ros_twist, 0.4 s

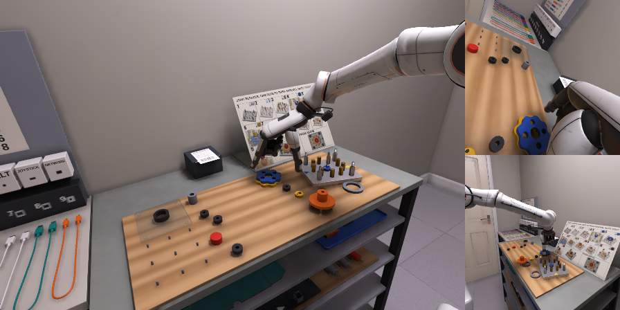R 671 -150 870, 5 5 -100, 74 67 7, 90, tips 24 -9 177, 22 143 178, 9 62 105, -14 57 94, -30 55 85. Base. Camera 187 414 1257, 71 -56 -42, -65 -76 -8

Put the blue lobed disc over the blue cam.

twist: {linear: {x: 0.015, y: 0.007, z: 0.003}, angular: {x: 0.00, y: 0.05, z: 0.00}}
gripper: {position: 0.091}
thumb: {thumb_x: -0.001, thumb_y: 0.016, thumb_z: 0.005}
index: {index_x: 0.000, index_y: -0.025, index_z: 0.006}
middle: {middle_x: 0.000, middle_y: 0.000, middle_z: 0.000}
ring: {ring_x: 0.000, ring_y: 0.000, ring_z: 0.000}
little: {little_x: 0.000, little_y: 0.000, little_z: 0.000}
cmd_vel: {linear: {x: 0.000, y: 0.000}, angular: {z: 0.000}}
